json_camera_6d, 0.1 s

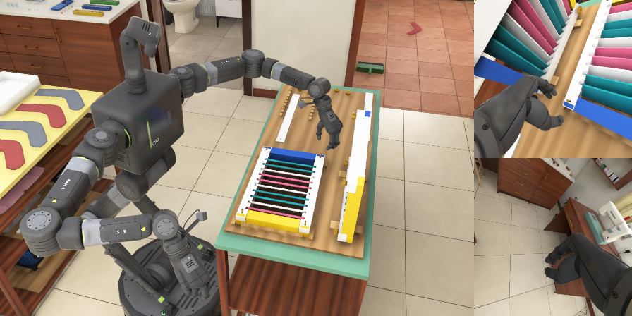R -100 366 1194, 4 78 62, 64 46 -61, 9, tips 15 29 125, 24 51 126, 7 55 125, -10 43 56, -21 41 51. L 351 -65 1743, -7 69 72, -58 -61 54, 46, tips 15 -16 125, 23 -77 126, 7 -77 126, -10 -40 66, -21 -40 59. Base. Camera 1171, -3 -78 -63
{"right": {"position": [-0.100, 0.366, 1.194], "rotation": [0.765, -0.423, 0.485, 0.643, 0.459, -0.613], "gripper": 0.009, "thumb": [0.015, 0.029, 0.125], "index": [0.024, 0.051, 0.126], "middle": [0.007, 0.055, 0.125], "ring": [-0.010, 0.043, 0.056], "little": [-0.021, 0.041, 0.051]}, "left": {"position": [0.351, -0.065, 1.743], "rotation": [-0.809, 0.383, -0.445, -0.584, -0.609, 0.536], "gripper": 0.046, "thumb": [0.015, -0.016, 0.125], "index": [0.023, -0.077, 0.126], "middle": [0.007, -0.077, 0.126], "ring": [-0.010, -0.040, 0.066], "little": [-0.021, -0.040, 0.059]}, "base": [0.000, 0.000, 0.000]}

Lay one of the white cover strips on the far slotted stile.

{"right": {"position": [-0.100, 0.366, 1.194], "rotation": [0.765, -0.423, 0.485, 0.643, 0.459, -0.613], "gripper": 0.009, "thumb": [0.015, 0.029, 0.125], "index": [0.025, 0.053, 0.126], "middle": [0.007, 0.055, 0.125], "ring": [-0.010, 0.044, 0.056], "little": [-0.021, 0.041, 0.051]}, "left": {"position": [0.382, -0.090, 1.786], "rotation": [-0.732, 0.439, -0.521, -0.681, -0.500, 0.535], "gripper": 0.046, "thumb": [0.015, -0.016, 0.125], "index": [0.024, -0.077, 0.126], "middle": [0.007, -0.077, 0.125], "ring": [-0.010, -0.040, 0.066], "little": [-0.020, -0.040, 0.060]}, "base": [0.000, 0.000, 0.000]}
